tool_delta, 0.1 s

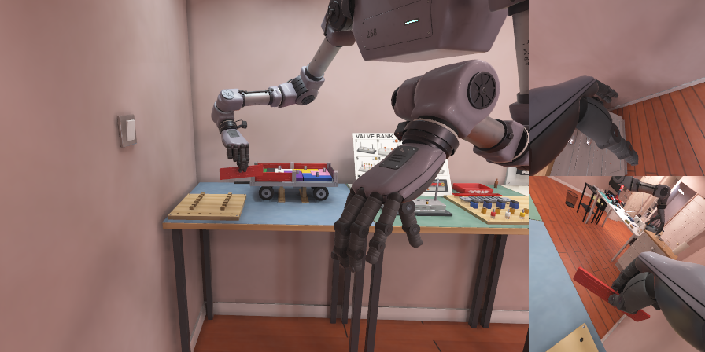R -78 236 1048, 5 100 -8, 48 -9 -87, 0, tips 15 39 124, 21 54 126, 5 53 125, -12 43 55, -28 41 51. L 153 193 379, 5 100 -8, 95 -2 32, 96, tips 15 12 123, 26 -105 124, 5 -106 125, -16 -106 122, -40 -102 103. Base. Camera 415, 0 24 97, 100 0 0

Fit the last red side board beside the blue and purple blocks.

R502504499500502491501t501511496i500494497m500495498r500500500l500500500 L500500500 B500500500
